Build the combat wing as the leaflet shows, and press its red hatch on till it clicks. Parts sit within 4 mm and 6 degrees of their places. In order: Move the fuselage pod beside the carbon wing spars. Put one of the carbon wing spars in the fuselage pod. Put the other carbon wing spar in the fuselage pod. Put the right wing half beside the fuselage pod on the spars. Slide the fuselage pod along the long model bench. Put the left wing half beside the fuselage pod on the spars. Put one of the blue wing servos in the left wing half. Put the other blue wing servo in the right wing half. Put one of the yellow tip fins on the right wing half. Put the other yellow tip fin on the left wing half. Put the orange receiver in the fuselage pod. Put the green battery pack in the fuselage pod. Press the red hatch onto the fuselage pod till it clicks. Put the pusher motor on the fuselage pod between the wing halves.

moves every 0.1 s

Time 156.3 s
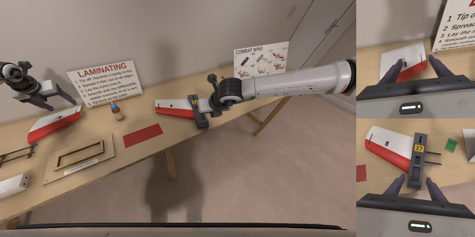C549 R530610352492588547599500517074e599522291 L348608365481590539589499545092e374533266 E500549

hold
L500500500
hold
R500502500
R500510500
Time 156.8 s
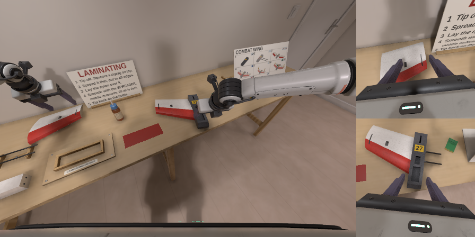C549 R530611352492588548599500517074e599522291 L348608365481590539589500545092e374533266 E500549

R500519500
R500522500
R500521500500501499500e494508505
R500519500
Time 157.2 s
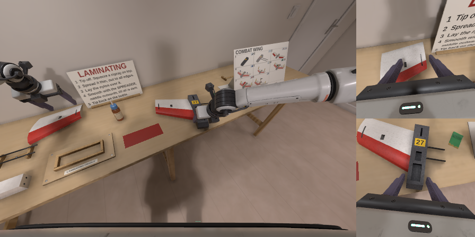C549 R530621352493588547599499516074e597527293 L348608365481590539589500545092e373533266 E500549

R500518500500500500500
R500511500
hold
hold
R500500500500500500490
